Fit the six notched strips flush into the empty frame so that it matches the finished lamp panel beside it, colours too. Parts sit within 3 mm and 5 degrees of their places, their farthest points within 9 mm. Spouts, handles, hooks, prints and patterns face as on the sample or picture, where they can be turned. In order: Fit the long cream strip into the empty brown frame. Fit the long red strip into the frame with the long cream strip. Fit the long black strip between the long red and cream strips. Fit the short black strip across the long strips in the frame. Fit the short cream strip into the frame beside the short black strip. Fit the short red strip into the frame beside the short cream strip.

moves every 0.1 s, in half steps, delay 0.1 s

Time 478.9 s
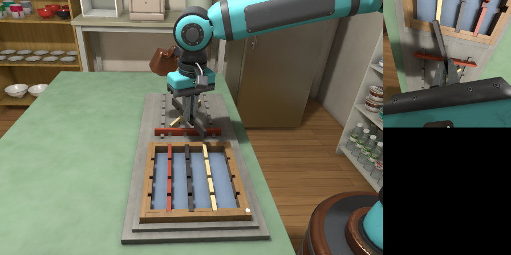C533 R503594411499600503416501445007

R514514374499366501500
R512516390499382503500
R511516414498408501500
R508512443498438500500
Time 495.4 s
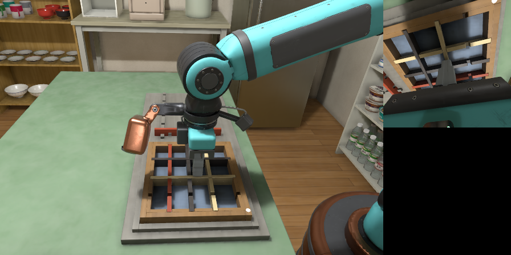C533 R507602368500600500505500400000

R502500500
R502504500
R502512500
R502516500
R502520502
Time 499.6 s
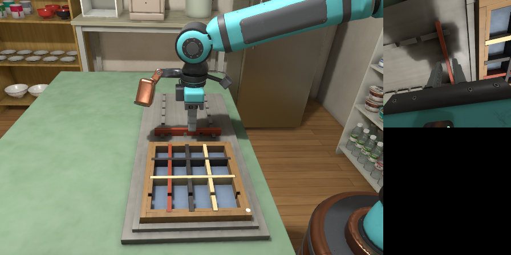C533 R504604418500600500505500400024

R502518500500500500500
R502514500
hold
hold
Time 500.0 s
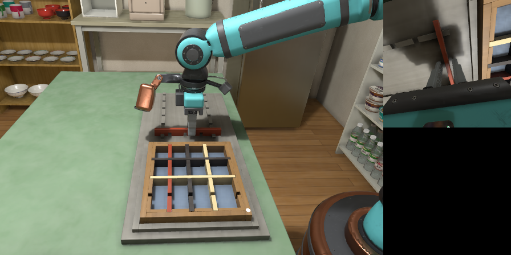C533 R504607418500600500505500400024

hold
hold
R502498500500500500476
hold
hold
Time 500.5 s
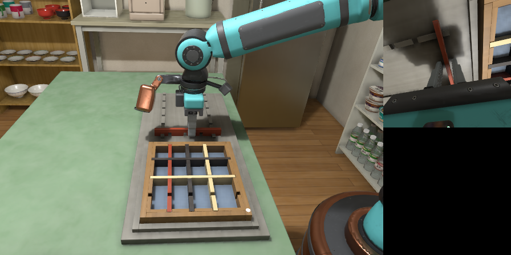C533 R504608418500600500505500400011

hold
R500492500
R500482500
R502466500
R502448500
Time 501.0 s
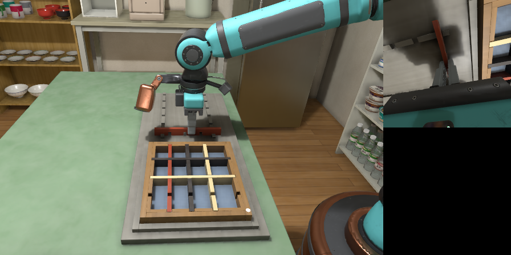C533 R504607418500600500505500400007

R504438494
R503434482
R504444454
R506460420500500502500
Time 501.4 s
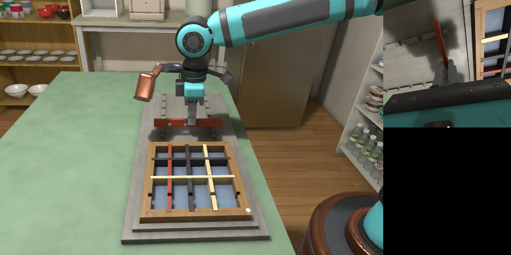C533 R504599418500600500505500400007

R506476386
R509488360500500504500
R509496344
R511500336498500504500
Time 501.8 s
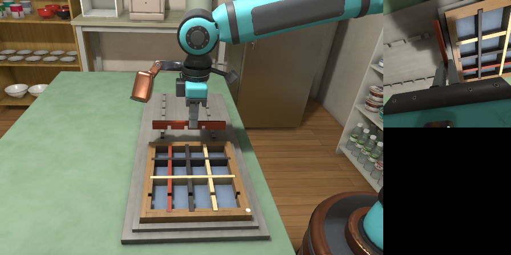C533 R505594402499600501505501400007

R512506334498500504500
R512510334
R510514346498500504500
R509516364
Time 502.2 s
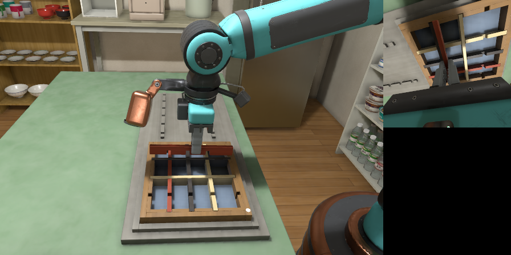C533 R506595376497600501505501400007

R509516394
R507512430
R505508460
hold
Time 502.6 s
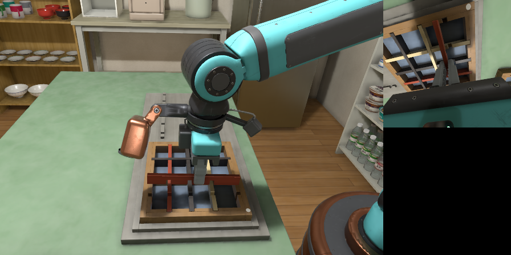C533 R507598357496600500505501400007

hold
hold
hold
R502502500500500502500
R502508500
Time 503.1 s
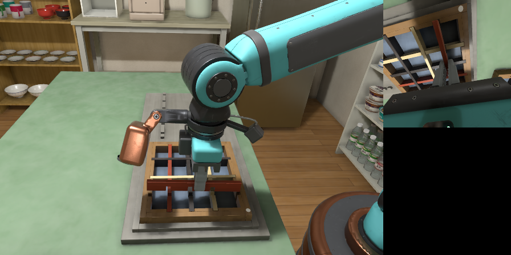C533 R507598355496600500505500400007

R504512500
R504512502
R506508502
R508506503
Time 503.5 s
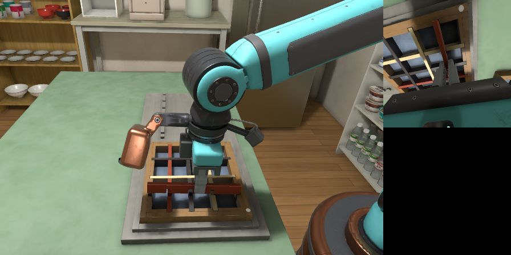C533 R507600355495600500505500400007

R508504501500500498500
R506506500500500496500
R502510500500500494500
R500514500500500494500
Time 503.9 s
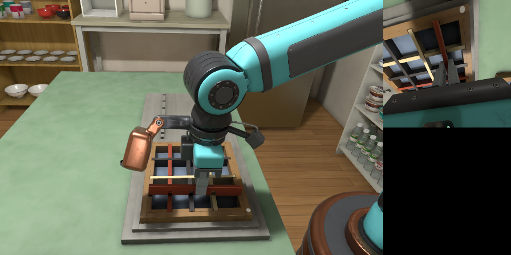C533 R508601355496600500505500400007

R500520502500500496500
R500522502
R502528502
R502530500
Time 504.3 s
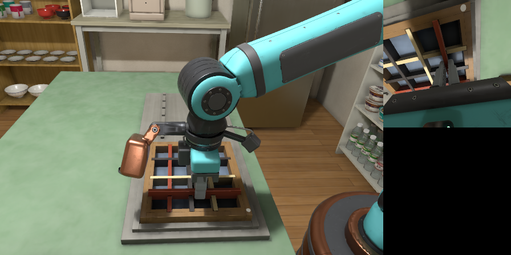C533 R508604355499600500505500400007

R502530500
R502524500
R500524500
hold
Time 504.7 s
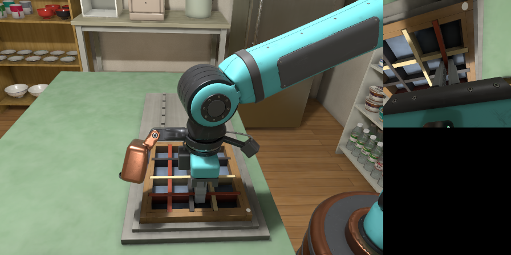C533 R508607355500600500505500400007

R500516502
R500508502
R500506502
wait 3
R502502500500500500529
R502496500
R502484500
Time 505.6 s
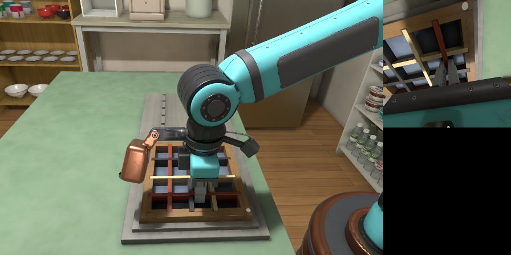C533 R508607355500600500505500400007

R502462502
R503432510
R501408522
R500386546
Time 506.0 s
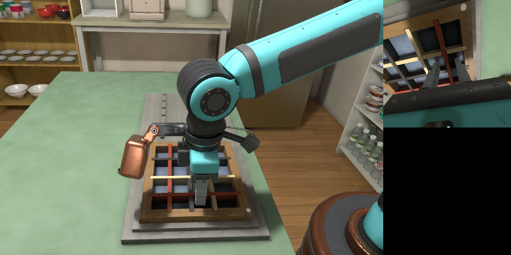C533 R508603355500600500505500400036

R498376570
R497374592
R499382598
R499402590
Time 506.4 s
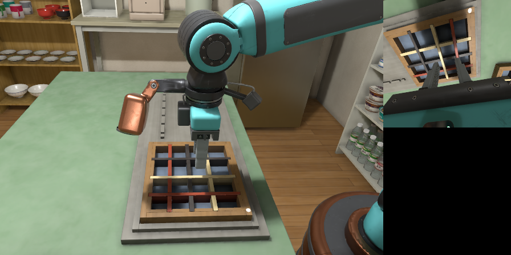C533 R507585364500600500505500400036

R500426570
R502456544
hold
hold
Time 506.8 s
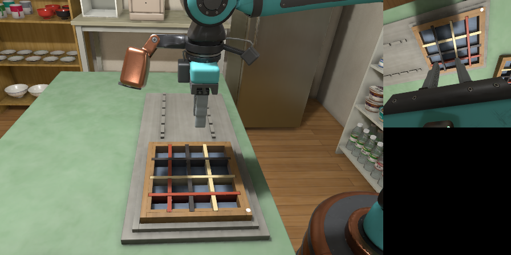C533 R507572376500600500505500400036

R502496504
hold
hold
hold
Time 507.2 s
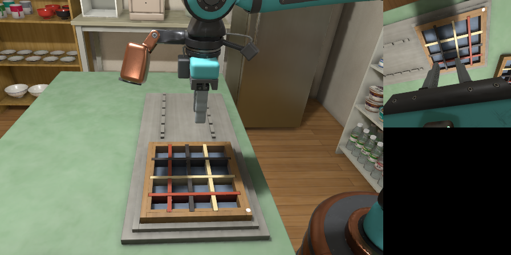C533 R507571377500600500505500400036

hold
hold
hold
hold
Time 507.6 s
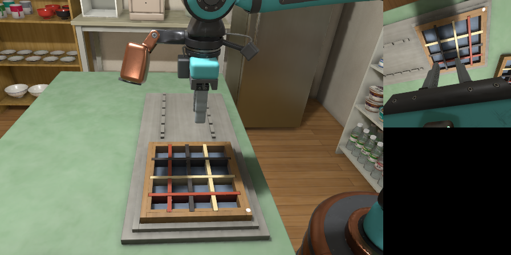C533 R507571377500600500505500400036

done
